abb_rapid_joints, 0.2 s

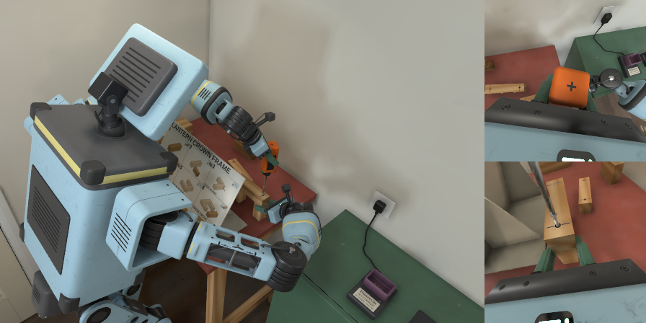R joints 89 55 -92 84 -34 53 -92, 510 -201 70, 1 86 -50, 100 -2 0, 37. L joints 133 -10 -100 77 -100 63 -112, 522 -198 294, 57 -30 -77, -45 -89 1, 42. Torso joints 460. Base. Camera -239 -782 1072, 55 52 -65, 73 -67 8
T_ROB_R: MoveAbsJ [89.2,54.7,-91.7,84.1,-33.9,53.0,-92.3], vmax, fine, tool0;
T_ROB_R: g_MoveTo 37.5;
T_ROB_L: MoveAbsJ [133.2,-10.3,-100.0,76.6,-100.4,62.6,-112.3], vmax, fine, tool0;
T_ROB_L: g_MoveTo 41.7;
Set_torso [459.9];
Set_base [0.0,0.0,0.0];

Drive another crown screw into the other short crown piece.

T_ROB_R: MoveAbsJ [89.3,54.6,-91.5,83.8,-33.8,53.7,-92.6], vmax, fine, tool0;
T_ROB_R: g_MoveTo 27.5;
T_ROB_L: MoveAbsJ [132.2,-10.8,-101.5,76.8,-102.1,61.4,-111.5], vmax, fine, tool0;
T_ROB_L: g_MoveTo 31.8;
Set_torso [459.0];
